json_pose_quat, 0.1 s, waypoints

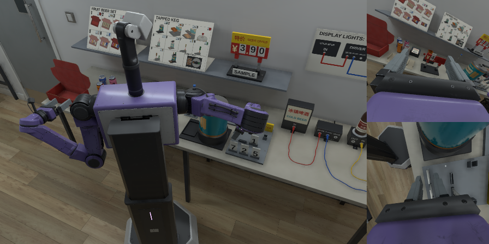R 183 -478 906, 16 30 -94, 89 -45 1, 30. L 244 427 1156, 90 -43 -7, -41 -89 20, 94. Base. Camera -895 -188 1977, 75 0 -66, -4 -100 -4
{"right": {"position": [0.183, -0.478, 0.906], "rotation": [0.088, -0.839, -0.516, -0.150], "gripper": 0.030}, "left": {"position": [0.244, 0.427, 1.156], "rotation": [0.217, 0.726, -0.086, 0.647], "gripper": 0.094}, "base": [0.000, 0.000, 0.000]}

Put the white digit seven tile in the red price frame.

{"right": {"position": [0.179, -0.478, 0.894], "rotation": [0.089, -0.840, -0.514, -0.149]}, "left": {"position": [0.245, 0.427, 1.155]}, "base": [0.000, 0.000, -0.001]}
